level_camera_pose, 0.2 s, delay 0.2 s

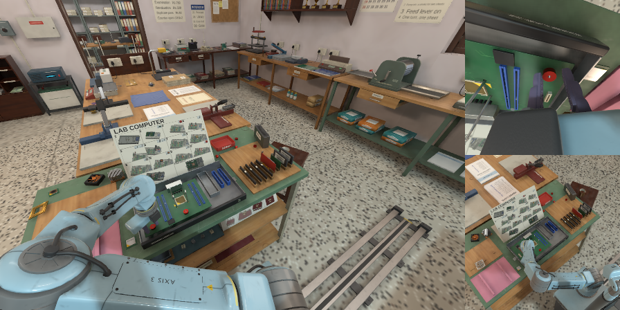R -295 630 387, 0 100 1, -54 1 -84, 29. Base. Camera 665, 0 62 79, 100 0 0
R426657347500600501446501416029 B500500500

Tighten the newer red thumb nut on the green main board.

R426654347500600501446501416029
